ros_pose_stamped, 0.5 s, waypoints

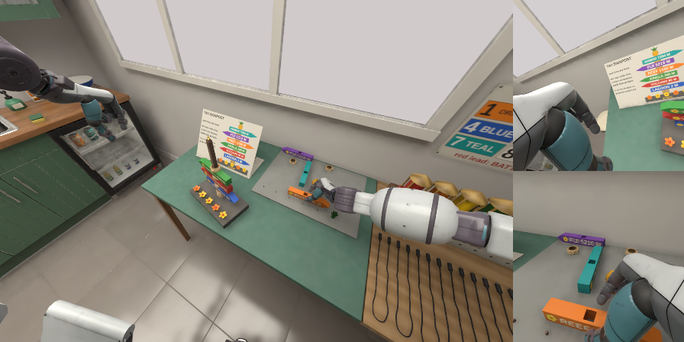R 696 -130 60, 13 47 -87, 96 -27 0, 27, tips 21 25 153, 22 90 155, 9 54 93. L 509 568 445, 0 0 -100, -98 -17 0, 26, tips 22 -26 153, 22 -90 155, 9 -54 92. Base. Head 12 46. Camera 134 18 750, 68 15 -71, 22 -98 0
right_pose: {position: {x: 0.6956, y: -0.1304, z: 0.0598}, orientation: {x: -0.772, y: -0.583, z: -0.202, w: 0.155}}
right_gripper: {position: 0.0272}
right_thumb: {thumb_x: 0.0214, thumb_y: 0.0246, thumb_z: 0.1531}
right_index: {index_x: 0.0221, index_y: 0.0900, index_z: 0.1549}
right_middle: {middle_x: 0.0089, middle_y: 0.0543, middle_z: 0.0929}
left_pose: {position: {x: 0.5089, y: 0.5677, z: 0.4451}, orientation: {x: -0.766, y: 0.643, z: -0.002, w: 0.001}}
left_gripper: {position: 0.0256}
left_thumb: {thumb_x: 0.0220, thumb_y: -0.0263, thumb_z: 0.1532}
left_index: {index_x: 0.0219, index_y: -0.0902, index_z: 0.1548}
left_middle: {middle_x: 0.0088, middle_y: -0.0545, middle_z: 0.0924}
base: {forward: 0.0000, left: 0.0000, turn_left: 0.000}
head: {pan: 0.218, tilt: 0.795}

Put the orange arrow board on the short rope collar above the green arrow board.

right_pose: {position: {x: 0.6977, y: -0.1271, z: 0.0484}, orientation: {x: -0.772, y: -0.582, z: -0.203, w: 0.153}}
right_gripper: {position: 0.0254}
right_thumb: {thumb_x: 0.0215, thumb_y: 0.0270, thumb_z: 0.1531}
right_index: {index_x: 0.0222, index_y: 0.0903, index_z: 0.1545}
right_middle: {middle_x: 0.0080, middle_y: 0.0543, middle_z: 0.0930}
left_pose: {position: {x: 0.5086, y: 0.5676, z: 0.4456}, orientation: {x: -0.766, y: 0.643, z: -0.003, w: 0.001}}
left_gripper: {position: 0.0255}
left_thumb: {thumb_x: 0.0226, thumb_y: -0.0262, thumb_z: 0.1531}
left_index: {index_x: 0.0222, index_y: -0.0896, index_z: 0.1548}
left_middle: {middle_x: 0.0087, middle_y: -0.0539, middle_z: 0.0917}
base: {forward: 0.0000, left: 0.0002, turn_left: 0.000}
head: {pan: 0.217, tilt: 0.795}
